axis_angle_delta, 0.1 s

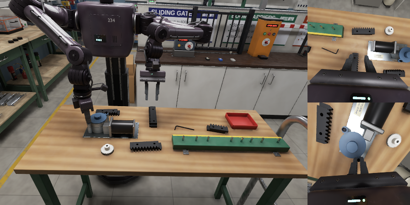R 511 -30 81, 0 1 -100, 89 46 1, 8. L 449 251 167, 38 0 -93, 0 -100 1, 35. Base. Camera 1147 228 587, -84 4 -54, 2 100 5

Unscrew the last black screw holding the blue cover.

right position: 0.0 0.0 0.0; rotation: -0.01 0.00 1.00 22.5; gripper: 1.9
left position: 0.0 0.0 0.0; rotation: 0.86 -0.39 -0.32 0.1
base: 0.0 0.0 0.0
